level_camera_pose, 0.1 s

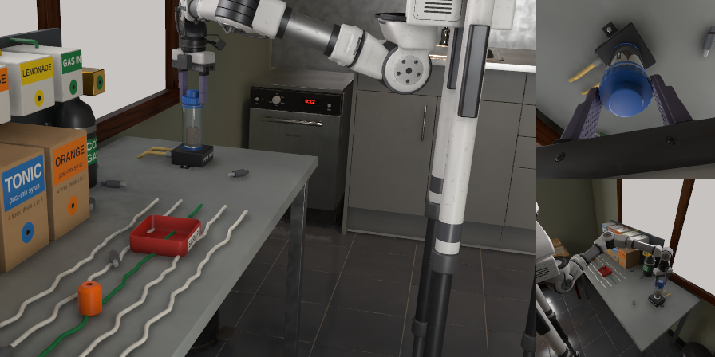R -182 368 1849, 0 100 0, 80 0 -59, 57. Base. Camera 547, 1 30 95, 100 -4 0
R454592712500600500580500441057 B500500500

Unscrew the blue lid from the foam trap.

R454591712500600500599499487048
